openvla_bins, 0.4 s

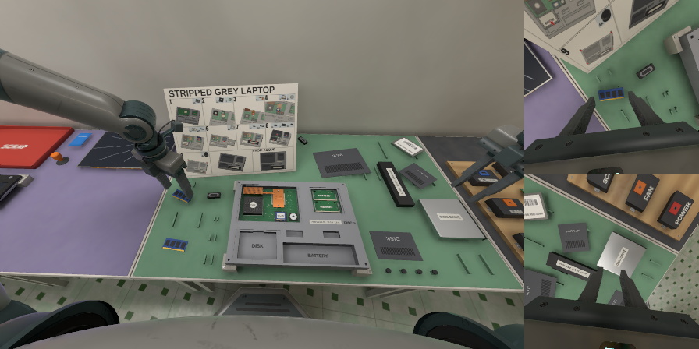R 547 43 508, 0 62 78, 27 75 -60, 40. L -270 48 612, 0 62 78, 91 32 -25, 79. Base. Camera 559, 0 -62 -78

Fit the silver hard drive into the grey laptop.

128 128 128 128 128 128 80 128 137 140 127 130 129 157 128 128 128
